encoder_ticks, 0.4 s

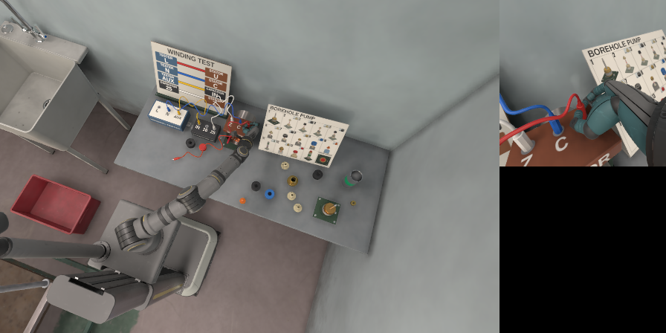R joints 45 74 35 52 63 14 -41, 726 -231 158, 63 55 -54, 68 -73 5, 2, tips 17 29 90, 16 48 92, 6 38 53. Torso joints 596. Base. Camera 127 -429 1416, 30 9 -95, 34 -94 2
2560,2891,2441,2640,2765,2206,1585,2,17,29,90,16,48,92,6,38,53,596,0,0,2048

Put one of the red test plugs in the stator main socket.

2556,2894,2437,2633,2764,2209,1591,1,17,28,90,15,48,92,6,38,53,596,0,0,2048
